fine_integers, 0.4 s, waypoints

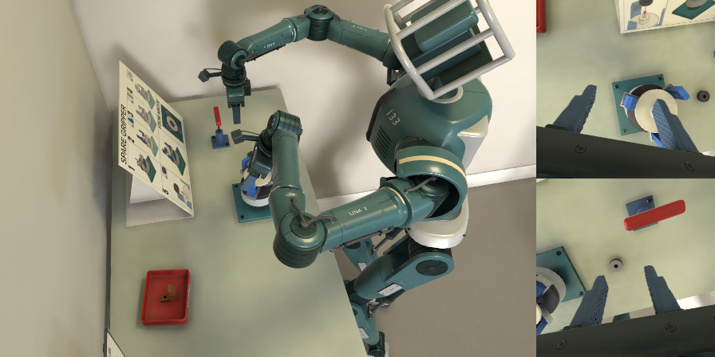R 542 -116 1027, 1 -1 -100, 29 -96 1, 46. L 451 132 1056, 43 -1 -90, -1 -100 0, 70. Base. Camera 250 908 2006, 12 -63 -77, -98 -18 -1
54214,-11584,102685,30992,4664,136,4606,45111,13175,105552,30607,-167,6928,7010,0,0,0

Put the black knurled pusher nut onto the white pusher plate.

51884,-10635,100114,26566,16683,12,4606,46784,23617,105472,30756,1516,7154,7010,-23,-8,-1
